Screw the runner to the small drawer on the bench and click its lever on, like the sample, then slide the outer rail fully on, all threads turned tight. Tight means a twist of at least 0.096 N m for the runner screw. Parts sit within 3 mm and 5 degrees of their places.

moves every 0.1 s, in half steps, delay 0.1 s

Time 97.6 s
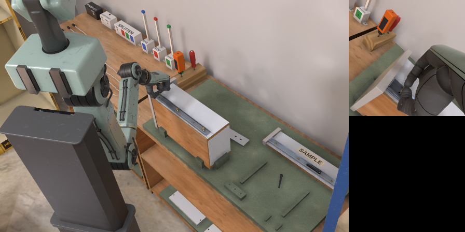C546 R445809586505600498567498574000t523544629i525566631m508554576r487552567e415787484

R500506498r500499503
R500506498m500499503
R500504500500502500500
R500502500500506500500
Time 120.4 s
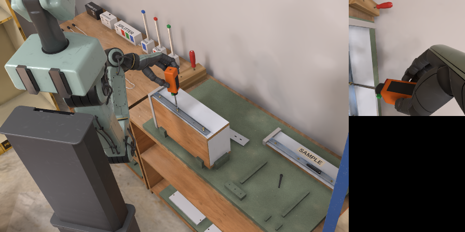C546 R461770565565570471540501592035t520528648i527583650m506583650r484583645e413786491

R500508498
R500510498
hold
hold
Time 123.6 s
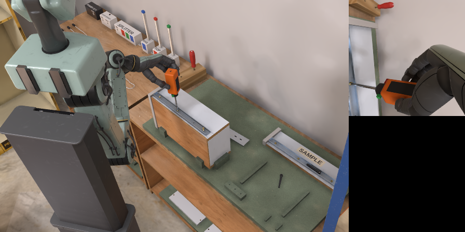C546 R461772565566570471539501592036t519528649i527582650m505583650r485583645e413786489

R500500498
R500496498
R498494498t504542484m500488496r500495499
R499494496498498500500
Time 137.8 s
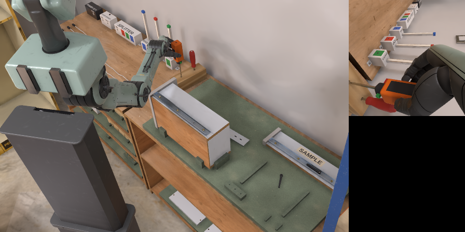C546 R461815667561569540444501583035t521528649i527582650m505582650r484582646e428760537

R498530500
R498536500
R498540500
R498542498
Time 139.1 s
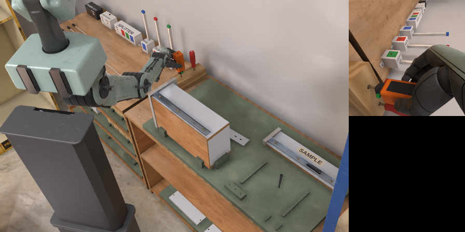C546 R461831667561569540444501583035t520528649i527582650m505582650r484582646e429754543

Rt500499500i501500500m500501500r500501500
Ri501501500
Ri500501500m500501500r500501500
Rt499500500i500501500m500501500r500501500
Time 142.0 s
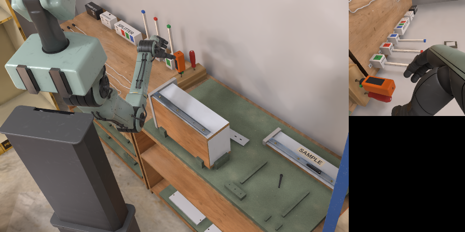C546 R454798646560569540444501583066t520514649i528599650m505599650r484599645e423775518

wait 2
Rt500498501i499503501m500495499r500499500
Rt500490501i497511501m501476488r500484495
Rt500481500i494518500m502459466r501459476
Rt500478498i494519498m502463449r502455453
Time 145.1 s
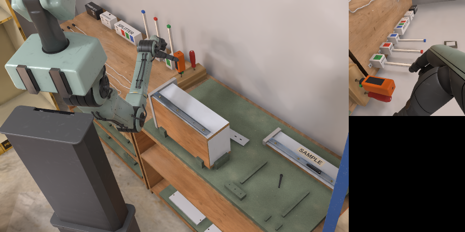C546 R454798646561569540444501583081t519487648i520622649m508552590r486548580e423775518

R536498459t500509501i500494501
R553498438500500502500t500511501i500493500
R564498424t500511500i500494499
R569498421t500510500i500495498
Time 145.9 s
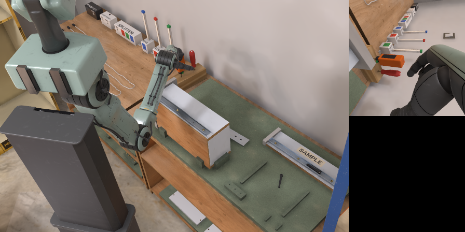C546 R477797618560569541444500583048t520511648i520604650m508552590r486548580e428783498

R571498421t502509483i501490485
R571498420t501506489i502491486
R569498419t501506495i502492492
R569498419t501508499i502491497
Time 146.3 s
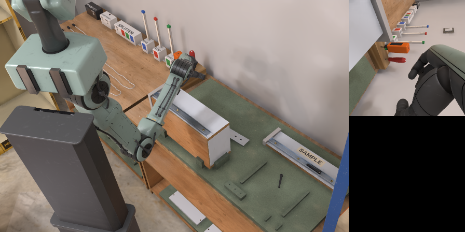C546 R492796600560569541444500583028t522523629i522589632m508552590r486548580e430785490

R571498420t500509500i501490500
R571498420t500506500i501495500
R571500420t500501500i500496500
R571500421
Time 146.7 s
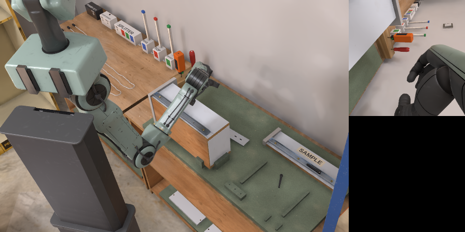C546 R507796582560569541444500583014t522532629i523580631m508552589r486548580e433785484

R571498421t500501500
R569498419t500503500
R569498419t500501499i500497499
R571498420t501506497i502492497m500500497r500501497
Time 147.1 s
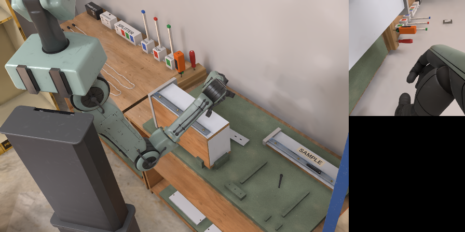C546 R522795564560569541444500583012t522534629i523578631m508552589r486548580e438784481

R569498421t500502500i500499500m500501500r501500500
R569498421i500503501m500500501
R569498421i499504501m500500502r500500501
R569498421
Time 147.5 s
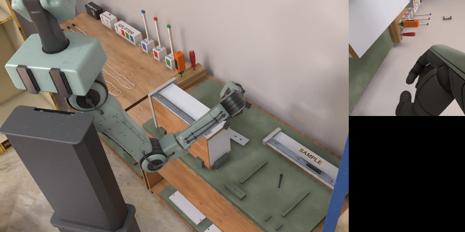C546 R538795546560569541444500583009t522536629i524577630m508552589r487548580e447782477

R569498421
R569498421
R569498419
R569496419
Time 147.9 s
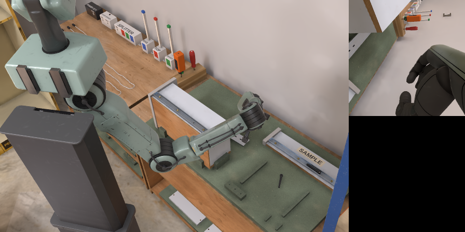C546 R552794528560569541444500583010t522536629i523577630m508552590r486548579e459777472

R569496421498500502500
R568496425490496506500
R564494432483490513500
R544492457472484523500
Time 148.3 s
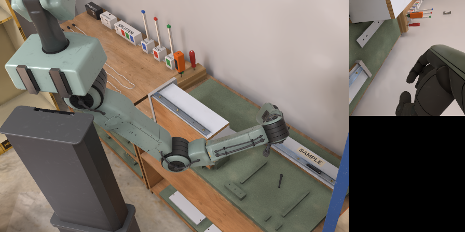C546 R567794511556573539441502581010t522536629i523577630m508552590r486548579e475767467

R524490483467480529500
R510490500465480527500
R505492505468482524500
R503494505472484525500
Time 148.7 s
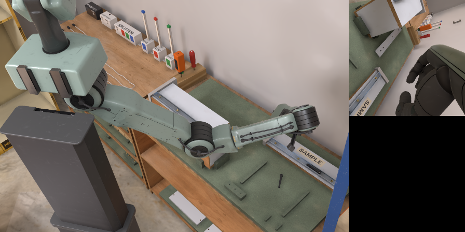C546 R571793506535589528429506570010t522536629i523577630m508552590r486548579e493749471

R503492503477486521500
R503494503480488516500
R503498503483490513500
R503498505485492511500
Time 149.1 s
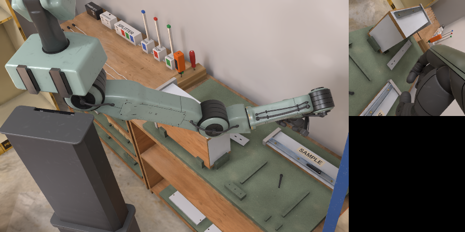C546 R572792506519597515421506561010t522536629i523577630m508552590r486548579e503732476

R503496503490494508500
R502496502492496507500
R498498500493496505500
R498498500495498503500
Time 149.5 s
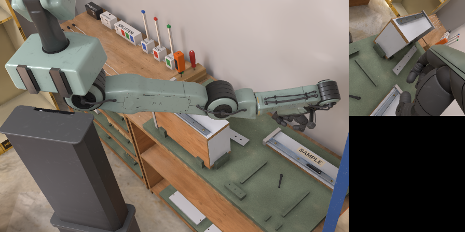C546 R572792507512599509418505557010t522536629i523577630m508552590r486548579e509717479

hold
R500498500500500500500
hold
hold
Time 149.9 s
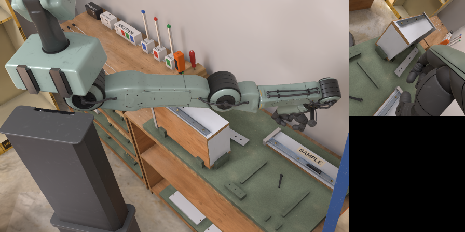C546 R571792507511599508418505557010t522536629i523577630m508552590r486548579e510714479

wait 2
R500502500
R500510500e500508500
R500518500e500522500
R500528500e500530500
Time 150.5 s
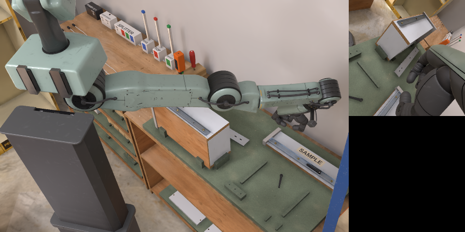C546 R571794506511599508418505557010t522536629i523577630m508552590r486548579e510716479

R500534500e500536500
R500544500e500536500
R500550500e502536500
R500550500e500542500
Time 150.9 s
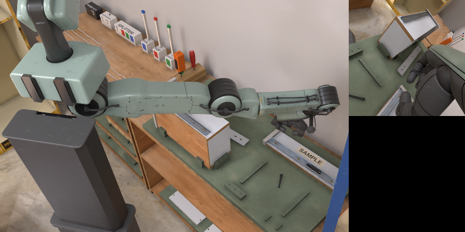C546 R571802506511599508418505557010t522536629i523577630m508552590r486548579e511724479

R502546500e500544500
R502546500e500544500
R500544500e500544500
R500546500e500546500
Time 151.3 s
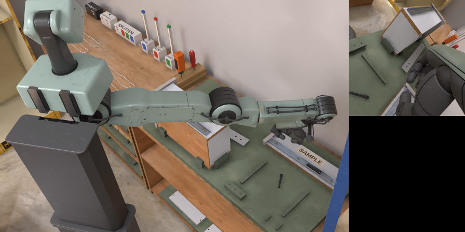C546 R571813506511599508418505557010t522536629i523577630m508552590r486548579e511734479

R500544500e500546500
R500544500e500544500
R500544500e500544500
R500544500e500544500
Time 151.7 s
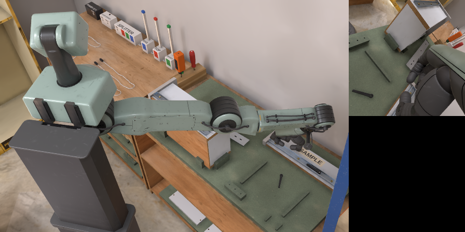C546 R571823506511599508418505557010t522536629i523577630m508552590r486548579e511744479

R500544502e500546500
R502542502e500546500
R502542500e500544500
R500546500e500544500
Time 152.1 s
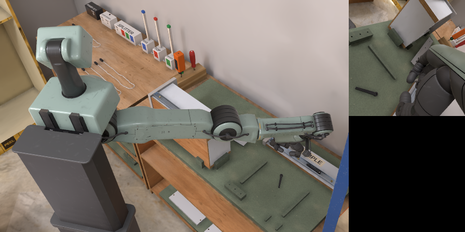C546 R571833507511599508418505557010t522536629i523577630m508552590r486548579e511754479

R500544500e500546500
R500544500e500546500
R500546500e500544500
R500544500e500544500
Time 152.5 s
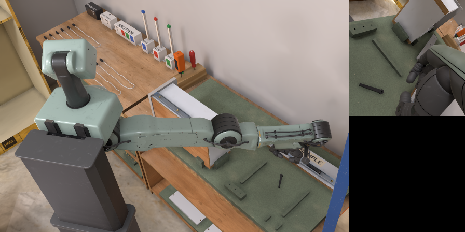C546 R571843507511599508418505557010t522536629i523577630m508552590r486548579e511764479

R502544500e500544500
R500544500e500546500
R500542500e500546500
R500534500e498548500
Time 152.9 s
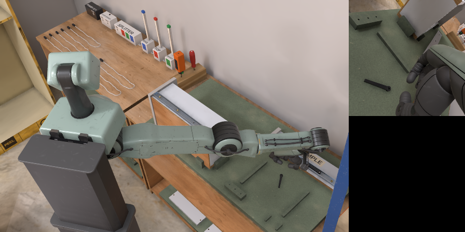C546 R571854507511599508418505557010t522536629i523577630m508552590r486548579e511774479

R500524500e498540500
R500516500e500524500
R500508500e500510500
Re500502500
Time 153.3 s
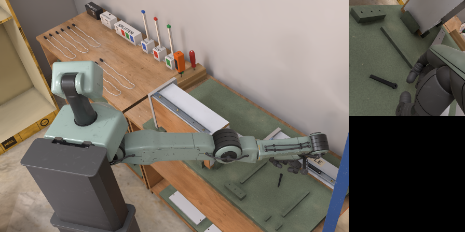C546 R572858507511599508418505557010t522536629i523577630m508552590r486548579e510780479

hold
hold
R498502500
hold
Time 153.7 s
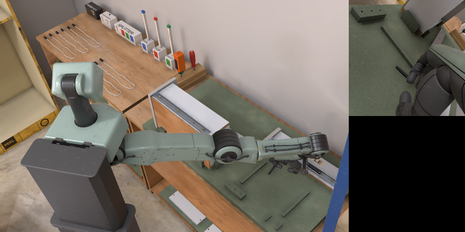C546 R572858507511599508418505557010t522536629i523577630m508552590r486548579e510780479

hold
R499500504500506502500
R497500512498516502500
R496500520497528503500
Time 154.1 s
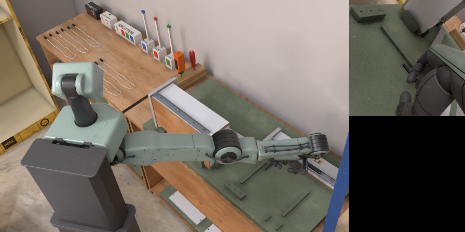C546 R572858507510599507420504559010t522536629i523577630m508552590r486548579e509784479

R492504529495538505500
R491502533494546507500
R490502535494550507500
R493502533494546507500
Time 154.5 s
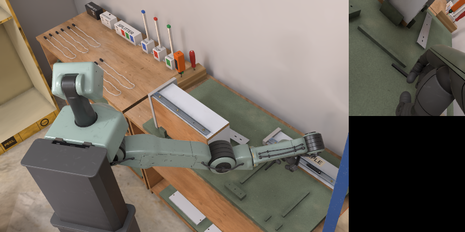C546 R570858513507600500441504581010t522536629i523577630m508552590r486548579e502800480

R493500529495540505500
R495500521497532505500
R497502514499522504500
R498500508
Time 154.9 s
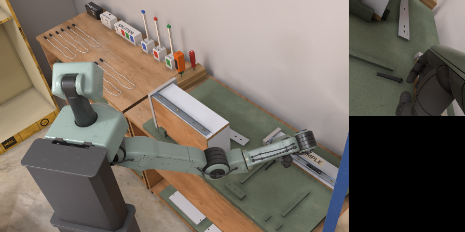C546 R569858519502600495467505594010t522536629i523577630m508552590r486548579e498807481

R499500504500502500500
hold
hold
R485508501500506500500
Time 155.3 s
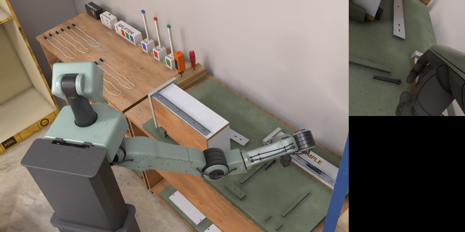C546 R569858519501600495468505595010t522536629i523577630m508552590r486548579e498807482

R471516502500512500500
R464520504500514500500
R466520505500514498500
R477524503500510500500
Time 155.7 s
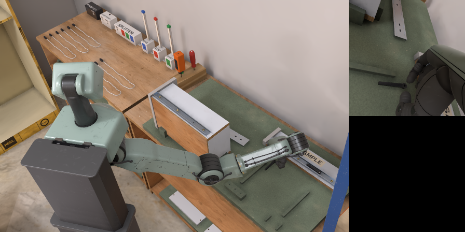C546 R563861520501600495476505597010t522536629i523577630m508552590r486548579e489818481

R487526501
R496524499500502500500
R498522500
R500512500
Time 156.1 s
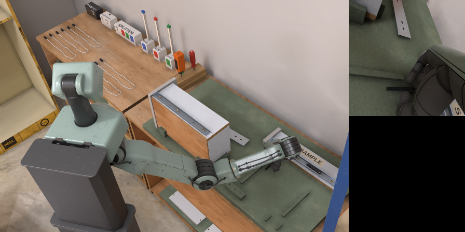C546 R560867520501600495480505598010t522536629i523577630m508552590r486548579e487821480

hold
hold
Rt500502500i500499501
Rt500505500i500496501
R500500500i500495500
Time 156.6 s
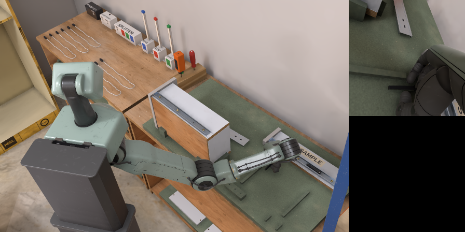C546 R560867520501600495480505598007t522538629i524576631m508552590r486548579e487821480

Ri501495500
Ri501495500
Ri501495500
Rt500502500i500495500
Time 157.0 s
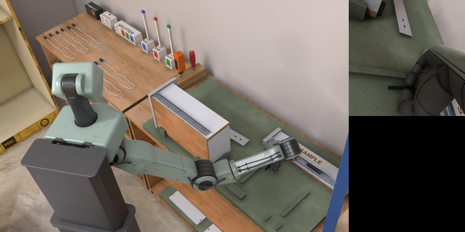C546 R560867520501600495480505598001t522541629i525569631m508552590r486548579e487821480

Rt500504500i500495500
Rt500504500i500495500
Rt500500499i500499499
Rt500502498i500498498m500500498r500500499
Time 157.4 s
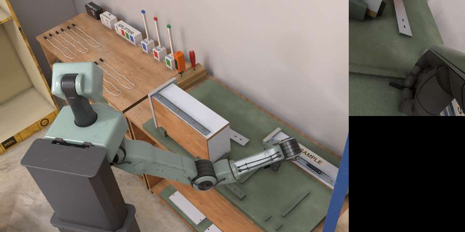C546 R560867520501600495480505598000t522543629i525566631m508552589r486548579e487821481

Ri501497498m500500496r500500496
Rt501504499
Ri501496498m500500496r500500496
Rt500503499m500500496r500500497
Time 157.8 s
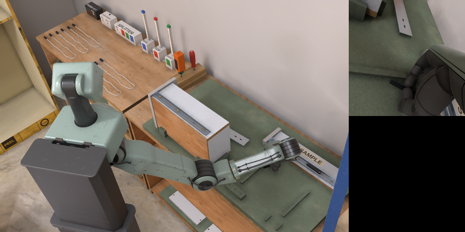C546 R560867520501600495480505598000t523543628i525566631m508552585r486549575e487821480

Rm500500496r500500497
Rm500500496r500501497
R500500500
R500494500m500501497r500501498
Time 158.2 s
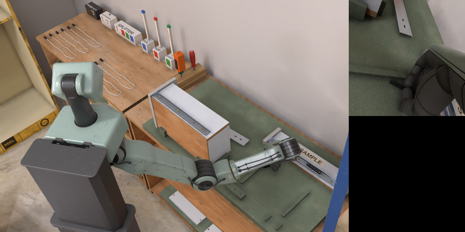C546 R560867520501600495480505598000t522543628i525566631m508552580r486549571e487821480

R500488500
R500482500r500501498
R500478500
R500474500
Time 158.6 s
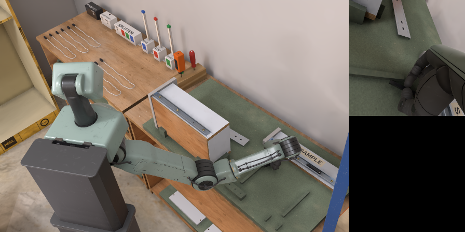C546 R560864520502600495480505598000t522543628i525566631m508553578r486551569e487821481

R500472500
R500482500
R500494500
hold
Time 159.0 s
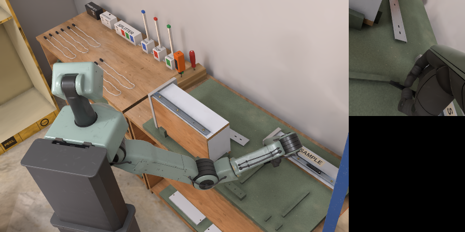C546 R560860520501600495480505598000t522543628i525566631m508553578r486551569e488820481

hold
R500498500
R500490500e500490500
R498480500e500478500
R498470500e500468500
R498462500e500462500
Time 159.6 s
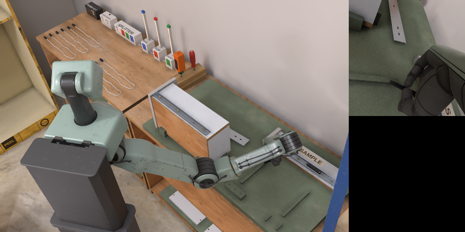C546 R560857520501600495480505598000t522543628i525566631m508553578r486551569e488816481

R500454502e502456500
R500446502e504454501
R500448500e502456500
R500456500e502458500
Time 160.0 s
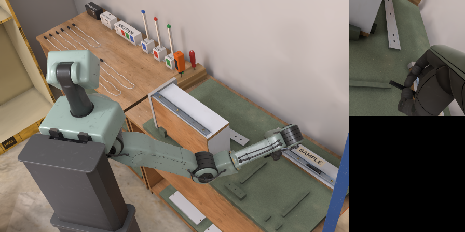C546 R560846520501600495480505598000t522543628i525566631m508553578r486551569e488806481

R500460500e502458500
R500458500e500458500
R500460500e500458500
R500460500e500458500
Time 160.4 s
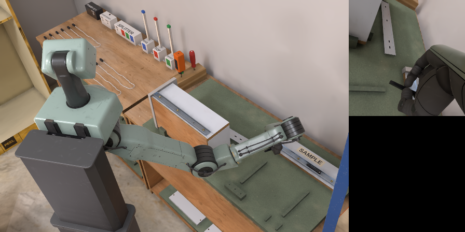C546 R560837520501600495480505598000t522543628i525566631m508553578r486551569e488797481

R498458500e500458500
R500456500e500458500
R500460500e500458500
R500458500e500458500
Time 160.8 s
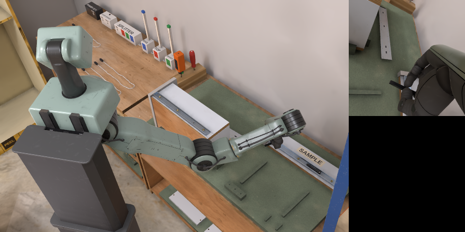C546 R560827520501600495480505598000t522543628i525566631m508553578r486551569e488788481

R500458500e500458500
R500458500e500458500
R498458500e500458500
R498458500e500458500
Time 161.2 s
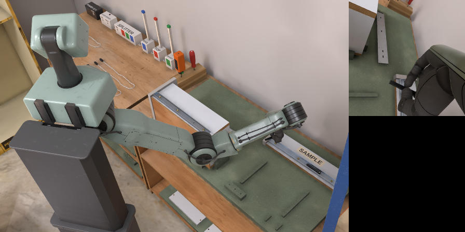C546 R560818520501600495480505598000t522543628i525566631m508553578r486551569e488778481

R500460500e500458500
R500460500e502458500
R500460500e500458500
R500466500e500458500
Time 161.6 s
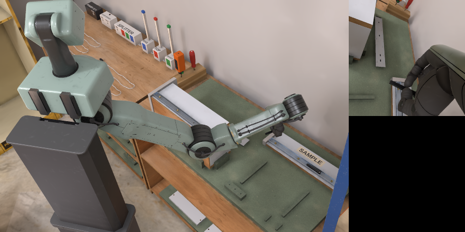C546 R560809520501600495480505598000t522543628i525566631m508553578r486551569e488769481

R500476500e498466500
R498486500e500482500
Rt501503499
hold
